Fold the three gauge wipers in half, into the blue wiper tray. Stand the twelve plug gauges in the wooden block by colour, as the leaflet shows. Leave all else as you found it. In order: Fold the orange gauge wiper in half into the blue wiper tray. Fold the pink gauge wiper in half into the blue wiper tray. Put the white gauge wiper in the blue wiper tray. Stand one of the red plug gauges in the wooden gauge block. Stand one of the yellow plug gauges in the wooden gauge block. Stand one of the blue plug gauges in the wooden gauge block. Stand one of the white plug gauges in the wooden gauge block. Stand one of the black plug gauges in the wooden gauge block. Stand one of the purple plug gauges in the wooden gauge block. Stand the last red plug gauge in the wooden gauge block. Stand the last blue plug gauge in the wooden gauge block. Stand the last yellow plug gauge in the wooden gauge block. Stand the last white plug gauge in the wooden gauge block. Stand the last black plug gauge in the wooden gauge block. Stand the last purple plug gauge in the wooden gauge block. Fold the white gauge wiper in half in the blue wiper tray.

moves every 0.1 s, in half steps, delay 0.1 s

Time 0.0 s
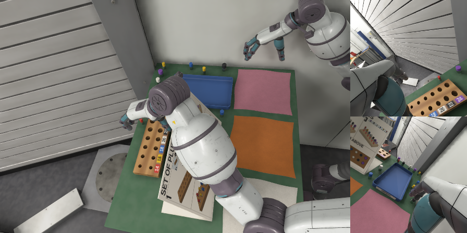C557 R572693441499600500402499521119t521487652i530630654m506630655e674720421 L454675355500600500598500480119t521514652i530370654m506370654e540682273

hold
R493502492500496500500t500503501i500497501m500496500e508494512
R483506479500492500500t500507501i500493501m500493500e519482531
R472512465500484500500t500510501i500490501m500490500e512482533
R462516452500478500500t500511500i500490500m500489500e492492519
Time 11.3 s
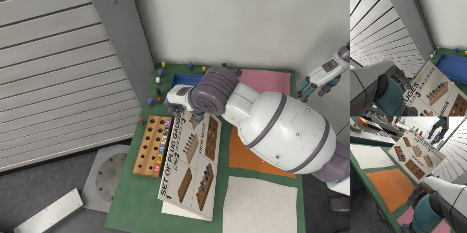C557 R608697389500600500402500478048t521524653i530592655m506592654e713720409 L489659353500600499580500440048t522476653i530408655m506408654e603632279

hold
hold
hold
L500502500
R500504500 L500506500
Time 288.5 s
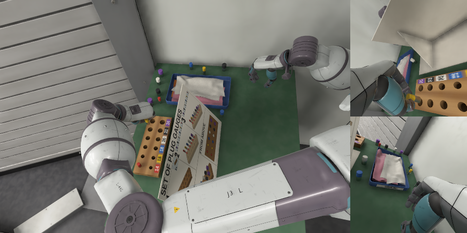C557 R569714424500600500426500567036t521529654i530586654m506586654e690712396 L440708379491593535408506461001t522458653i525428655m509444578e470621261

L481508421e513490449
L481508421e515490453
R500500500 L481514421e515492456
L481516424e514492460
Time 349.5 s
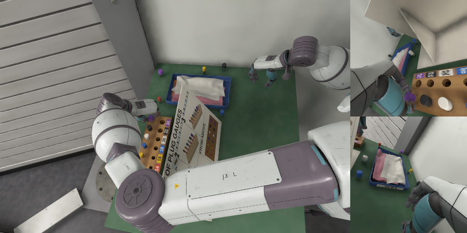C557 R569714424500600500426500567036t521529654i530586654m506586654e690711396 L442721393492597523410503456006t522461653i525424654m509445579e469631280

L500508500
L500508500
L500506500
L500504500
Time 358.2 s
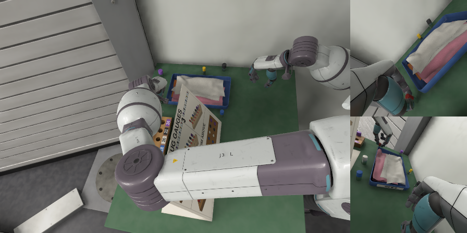C557 R569714424500600500426500567036t521529654i530586654m506586654e690711396 L450725423481598507466500406000t521456653i524429655m509446585e468628294

L500492500
L497478500m500500496
L497460498501502498500
L498448493501506498500m500499498e494476482
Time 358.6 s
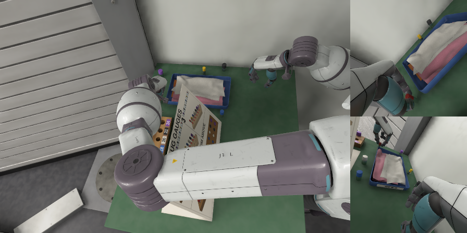C557 R569714424500600500426500567036t521529654i530586654m506586654e690711396 L450722424480598507466500406000t521456653i524428655m509446580e467627292

L500450484501514498500e495478478
L500460474502524497500
L496472466504530495500
L496480461504534495500
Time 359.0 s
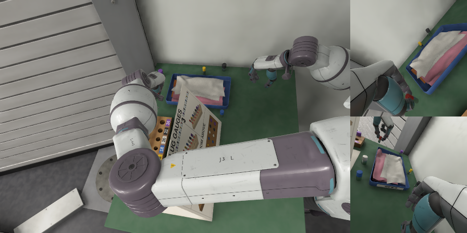C557 R569714424500600500426500567036t521529654i530586654m506586654e690711396 L450713421482598510457502410000t521456653i524428655m509445579e467624289

L496484456505534497500
L497488446504534495500
L498494435504532495500
L499496425504530495500e506500454
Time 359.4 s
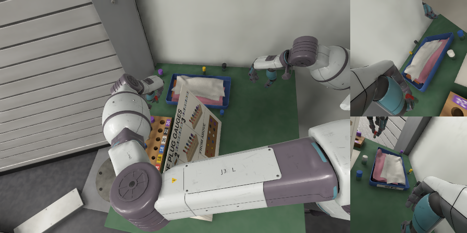C557 R569714424500600500426500567036t521529654i530586654m506586654e690712396 L450710410488598518435506425000t521456653i524428655m509445579e468627279

L499498418502526497500e506494448
L499498418502522497500e507492447
L502502417502520497500
L499500418502518497500
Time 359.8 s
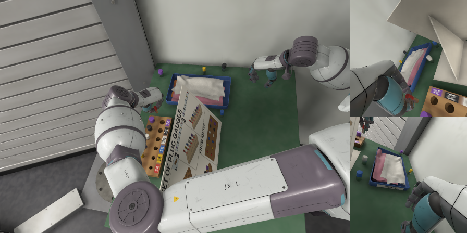C557 R569714424500600500426500567036t521529654i530586654m506586654e690712396 L450709396493597522423508436000t521456653i524428655m509445579e469626271

L496500418501516496500
L495500417500512497500
L492502417498510499500t504477492m500499500
L489502417498508499500
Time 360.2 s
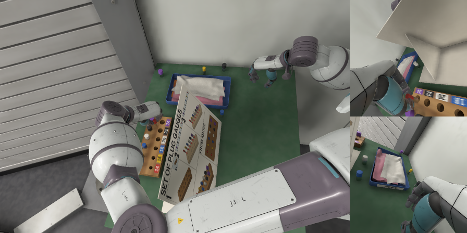C557 R569714424500600500426500567036t521529654i530586654m506586654e690711396 L449709377496597524417510446000t521456653i524429655m509445579e472624256

L490504420498506499500e513480452
L488504419498504499500e514476450
L488504419498504499500
L487506420
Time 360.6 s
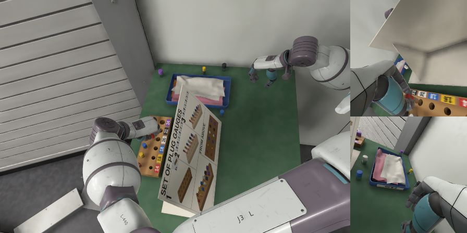C557 R569714424500600500426500567036t521529654i530586654m506586654e690712396 L447709362498597524415510449000t521456653i524428655m509444579e475621248

L487508420
L485512422500500500500
L486516428
L487522439
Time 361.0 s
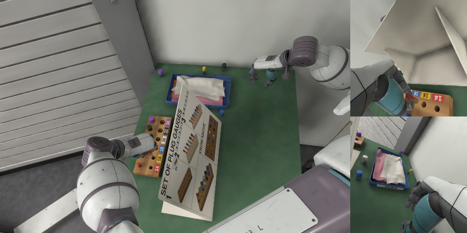C557 R569714424500600500426500567036t521529654i530586654m506586655e690712396 L444711344498597524414511450000t521456653i524428655m509444579e479617237

L490526458
L497528482
L500522497
hold
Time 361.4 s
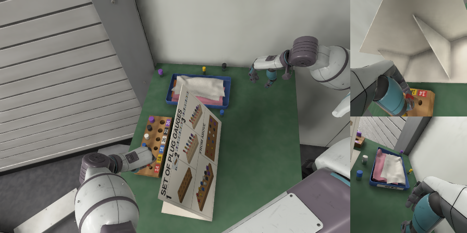C557 R569714424500600500426500567036t521529654i530586654m506586654e690712396 L443716336498597524414511450000t521456653i524428655m509444579e480617235

hold
hold
hold
L500502500t505477492
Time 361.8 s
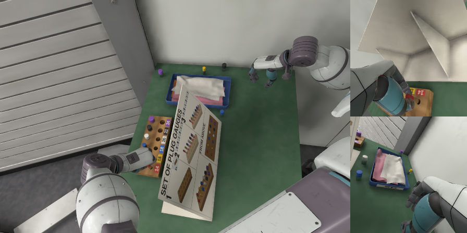C557 R569714424500600500426500567036t521529654i530586654m506586654e690712396 L443717336498597524414511450000t521456653i524428655m509444579e480618236

hold
L500504500
L500504500
L500506500
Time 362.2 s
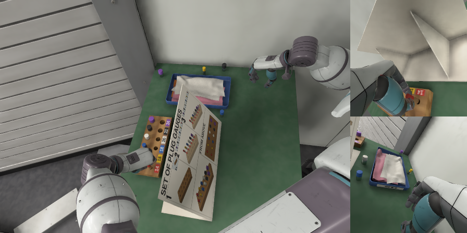C557 R569714424500600500426500567036t521529654i530586654m506586654e690712396 L443718336498597524414511450000t522456653i524428655m509444579e480618236

L500504500
L500504500
hold
L500502500
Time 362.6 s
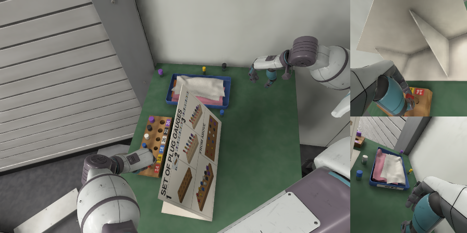C557 R569714424500600500426500567036t521529654i530586654m506586654e690712396 L443719336498597524414511450000t522456653i524428655m509444579e480618236

L500502500
hold
L500502500
L500504500
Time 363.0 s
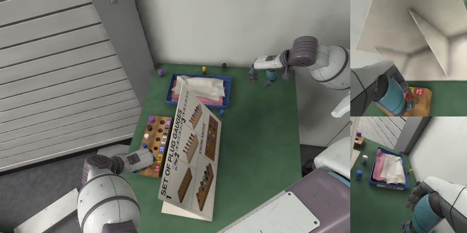C557 R569714424500600500426500567036t521529654i530586654m506586654e690712396 L443719336498597524414511450000t522456653i524428655m509444579e480619236

L500506500
L500500500
hold
hold
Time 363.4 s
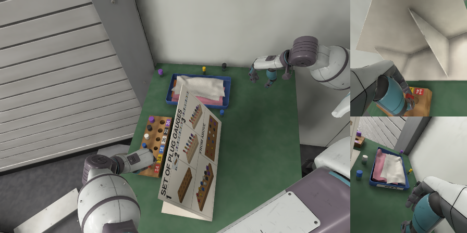C557 R569714424500600500426500567036t521529654i530586654m506586654e690712396 L443719336498597524414510450000t522456653i524428655m509444579e480619236

hold
hold
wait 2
L500498500
hold
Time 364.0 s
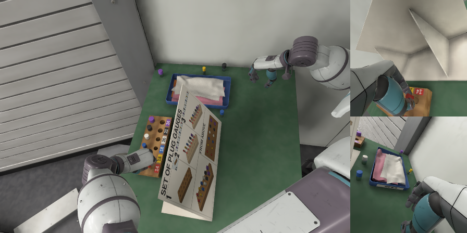C557 R569714424500600500426500567036t521529654i530586654m506586654e690712396 L443719336498597524414511450000t522456653i524428655m509444579e480619236

L500498500500500503500
hold
L500500500500500503500
hold
